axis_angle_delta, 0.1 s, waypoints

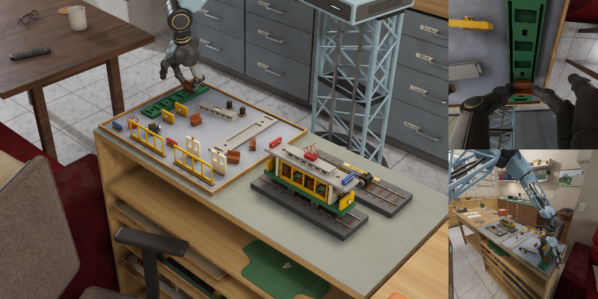R 671 -29 919, -15 -14 -98, 21 -97 11, 32, tips 0 -29 176, 30 96 176, 0 26 178, -30 96 176. Camera 1609 1631 1957, -45 -69 -57, -83 56 -2

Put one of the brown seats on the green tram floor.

position: -0.2 0.1 -0.8; rotation: 0.60 -0.80 0.01 8.2; gripper: 1.8; thumb: 0.0 1.3 -0.4; index: 0.0 0.0 0.0; middle: 0.0 -2.1 -0.7; ring: 0.0 0.0 0.0
